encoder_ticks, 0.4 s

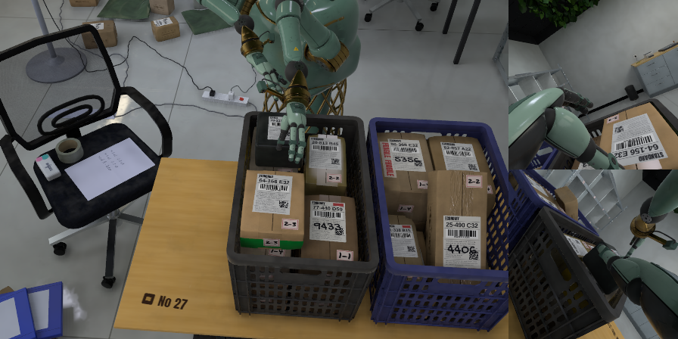R joints 126 10 81 116 72 32 -118, 289 147 288, 10 30 -95, 33 89 32, 23, tips 47 87 62, 22 118 85, 3 129 86. L joints 148 -18 -48 106 -45 8 101, 471 404 367, 54 25 -81, -35 -80 -48, 81, tips 13 10 103, 18 -89 104, 3 -90 105. Torso joints 655. Camera 1054 954 1160, -45 -51 -73, -75 66 0
3480,2161,2973,3373,2871,2411,709,23,47,87,62,22,118,85,3,129,86,3735,1841,1502,3258,1538,2144,3200,81,13,10,103,18,-89,104,3,-90,105,655

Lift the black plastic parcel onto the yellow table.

3482,2114,2970,3356,2812,2444,752,23,47,88,62,23,121,81,3,129,86,3888,1875,1719,3229,1517,1860,3155,81,13,10,103,18,-89,104,3,-89,105,655
